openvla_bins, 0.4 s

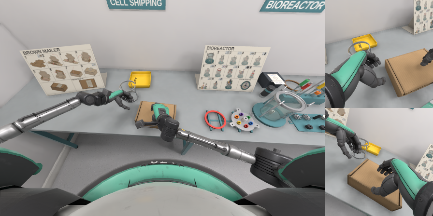R -50 40 578, -31 33 89, 0 -94 35, 55, tips 15 12 124, 21 82 125, 4 81 125, -13 81 121, -28 84 109. L -191 -25 635, 53 54 65, -14 82 -55, 45, tips 15 -17 124, 21 -77 125, 4 -77 126, -12 -77 121, -27 -79 109. Base. Head 0 54. Camera 625, 0 -56 -83

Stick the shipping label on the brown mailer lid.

131 124 126 130 127 121 143 128 130 128 128 126 128 128 126 128 128 126 128 128 126 128 127 126 125 128 128 128 121 128 128 128 128 128 128 128 128 128 128 128 128 128 128 128 128 128 128 128 128
